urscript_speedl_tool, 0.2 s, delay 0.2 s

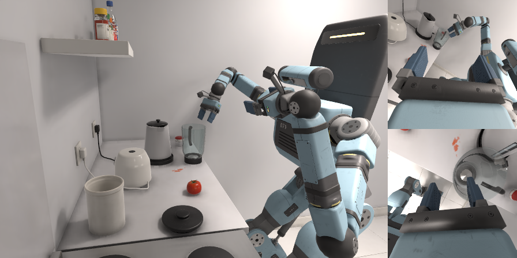R 67 295 1313, -38 87 -31, -74 -9 66, 56. L 218 115 806, -41 7 91, 83 -39 40, 94. Camera 557, 1 26 97, 100 -2 0

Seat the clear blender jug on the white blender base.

speedl(in_tool([-0.002, 0.000, 0.005, -0.01, 0.01, 0.10]), a=5) # right
rq_move(103) # right
speedl(in_tool([0.000, 0.000, 0.000, 0.00, 0.00, 0.00]), a=5) # left
rq_move(0) # left
